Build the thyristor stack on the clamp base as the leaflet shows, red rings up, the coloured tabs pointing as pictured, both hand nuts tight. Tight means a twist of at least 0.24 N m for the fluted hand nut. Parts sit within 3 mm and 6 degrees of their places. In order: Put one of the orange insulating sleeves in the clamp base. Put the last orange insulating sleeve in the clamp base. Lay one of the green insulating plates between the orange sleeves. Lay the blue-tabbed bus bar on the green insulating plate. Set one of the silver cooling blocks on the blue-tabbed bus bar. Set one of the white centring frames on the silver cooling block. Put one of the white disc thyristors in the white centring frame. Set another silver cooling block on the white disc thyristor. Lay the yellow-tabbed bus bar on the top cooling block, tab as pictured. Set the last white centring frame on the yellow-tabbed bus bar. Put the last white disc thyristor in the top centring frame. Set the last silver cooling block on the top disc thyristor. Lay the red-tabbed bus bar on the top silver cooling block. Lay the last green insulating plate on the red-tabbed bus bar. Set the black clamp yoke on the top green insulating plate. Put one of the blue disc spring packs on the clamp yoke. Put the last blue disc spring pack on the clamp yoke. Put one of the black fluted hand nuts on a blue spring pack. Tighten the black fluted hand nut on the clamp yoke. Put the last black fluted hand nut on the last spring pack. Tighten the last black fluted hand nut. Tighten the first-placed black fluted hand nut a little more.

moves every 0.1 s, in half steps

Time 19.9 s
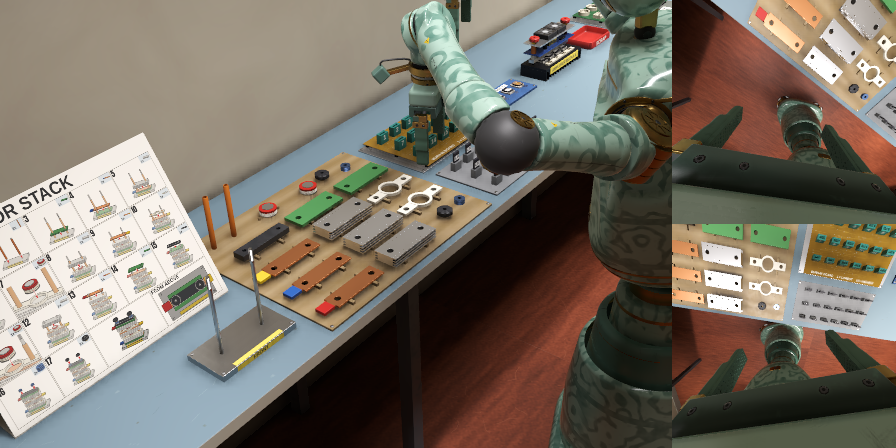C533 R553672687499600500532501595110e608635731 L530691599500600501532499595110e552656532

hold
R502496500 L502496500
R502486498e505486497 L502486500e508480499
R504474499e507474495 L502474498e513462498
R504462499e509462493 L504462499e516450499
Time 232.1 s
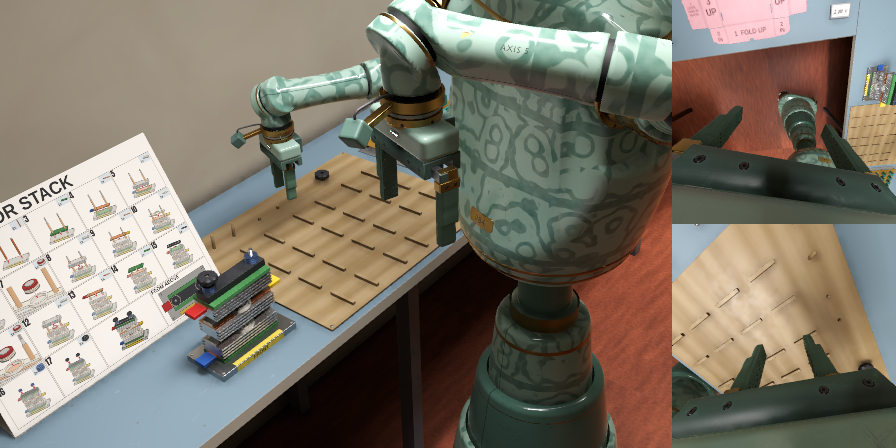C533 R457744659500600500452500588053e525687676 L514642465499600501452499588110e583599445

R532540621502478500500
R534540622502478500500
R532538621500478500500e534500506
R532538621500478500500e522500502
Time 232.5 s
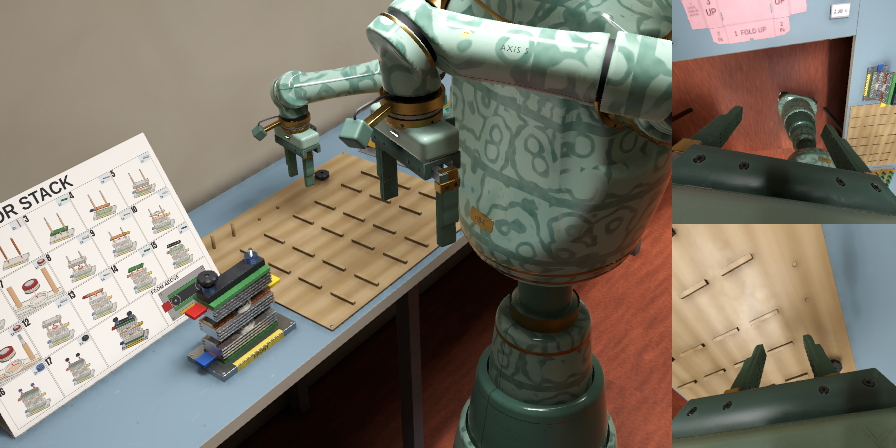C533 R463751682500600500440500580053e535686679 L514642465499600501452499588110e583599445

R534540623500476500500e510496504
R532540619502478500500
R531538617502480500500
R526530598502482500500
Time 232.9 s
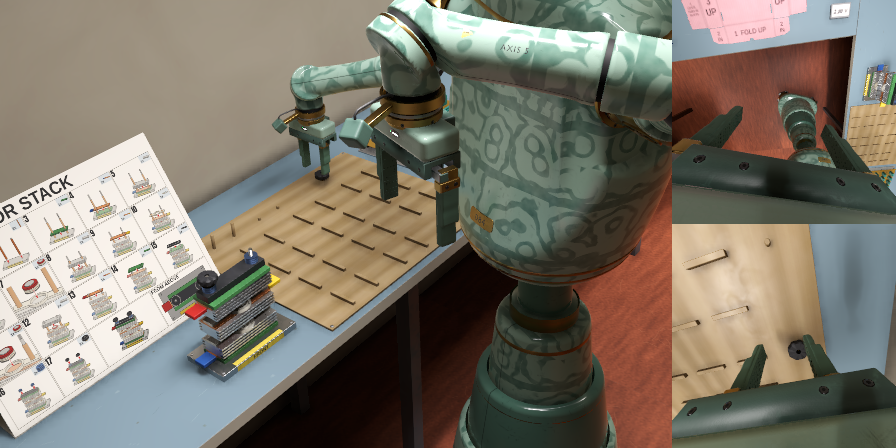C533 R470759707500600500428500570053e534684680 L514642465499600500452499588110e583599445

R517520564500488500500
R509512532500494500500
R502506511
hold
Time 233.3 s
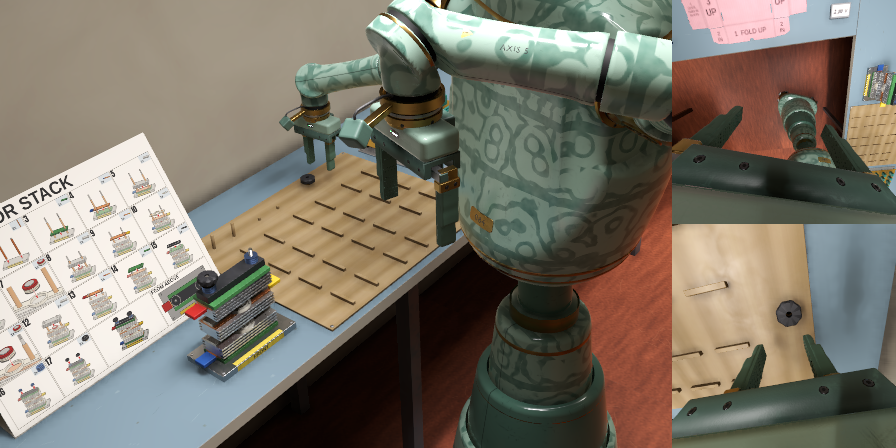C533 R473762716499600499424500565053e531683680 L514642465499600500452499588110e583599445

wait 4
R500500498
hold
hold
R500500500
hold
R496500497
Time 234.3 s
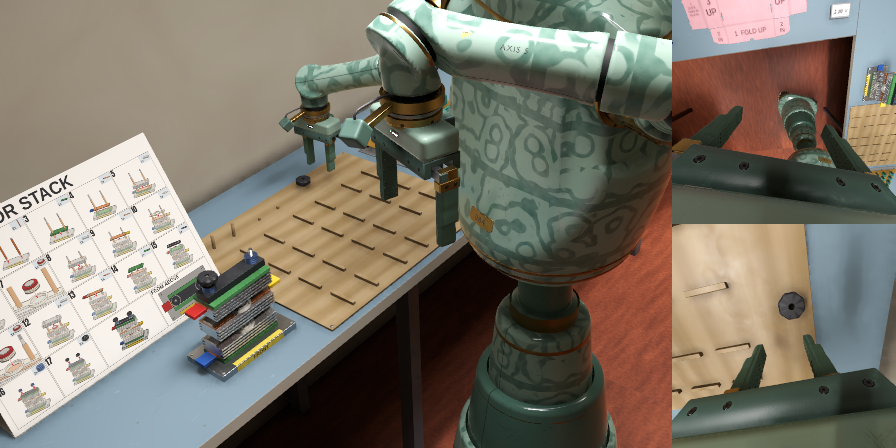C533 R473763716500600499424500565053e531683680 L514642465499600500452499588110e583599445

R477500490
R457500480502502500500
R446498474502504500500
R451498477502504498500
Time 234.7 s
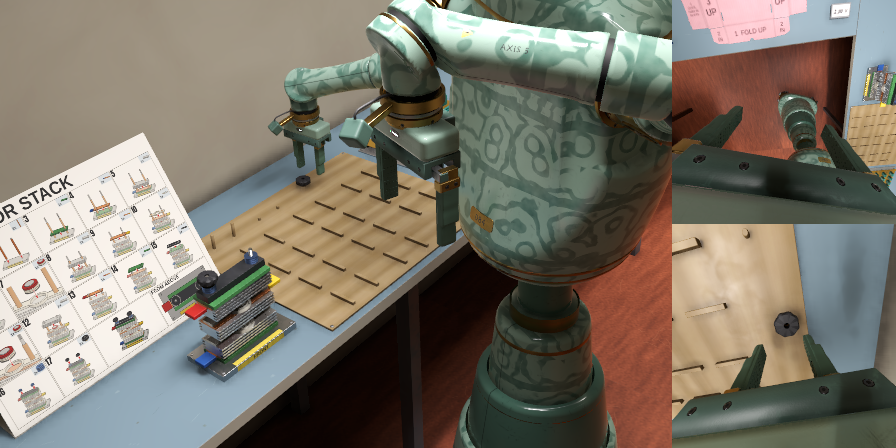C533 R465763712500600500425500566053e524684678 L514642465499600500452499588110e583599445

R472498487
R490498496500502500500
hold
hold
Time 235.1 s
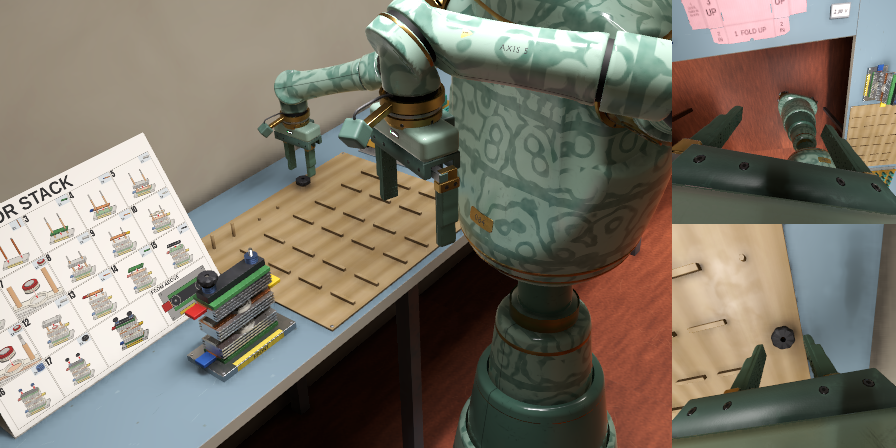C533 R461763711500600500426500567053e521683677 L514642465499600500452499588110e583599445

R500520498
R500540498500500500496
R500540498
R500528500
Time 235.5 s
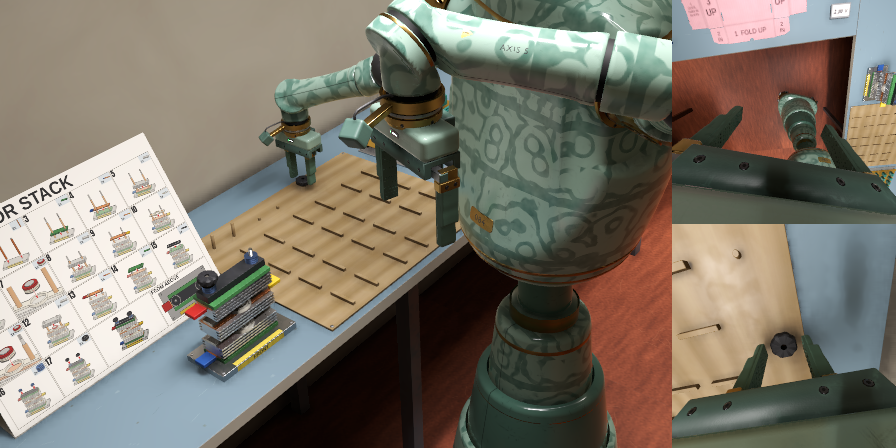C533 R461769710500600500426500567049e517685675 L514642465499600500452499588110e583599445

hold
hold
R502500500
hold
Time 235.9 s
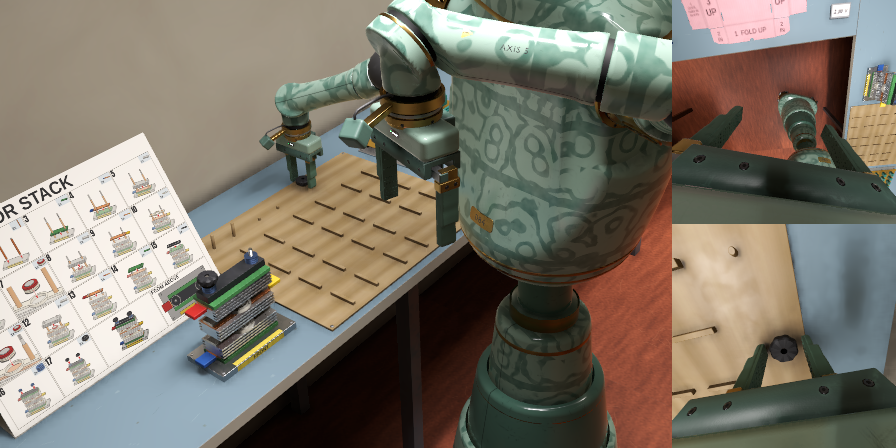C533 R461771710500600500426500567049e516685674 L514642465499600500452499588110e583599445

R500500500
R500498500500500500460
R500498500500500500460
R500500500500500500462
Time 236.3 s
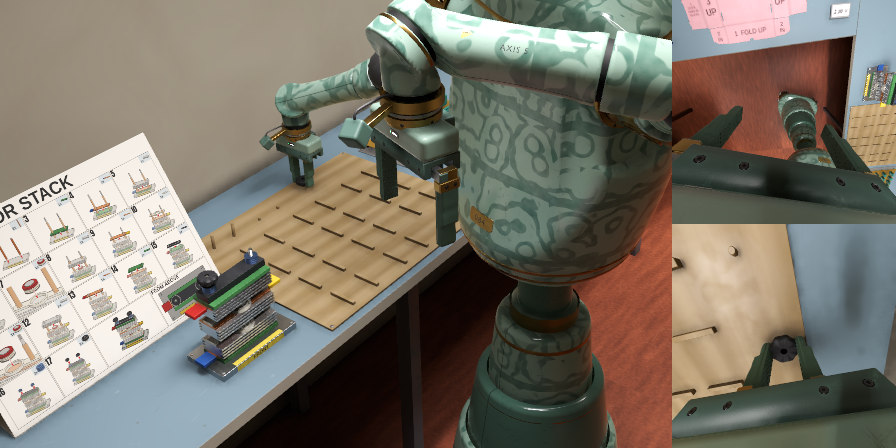C533 R461771710500600500426500567033e516685674 L514642465499600500452499588110e583599445

hold
hold
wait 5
R500500502
hold
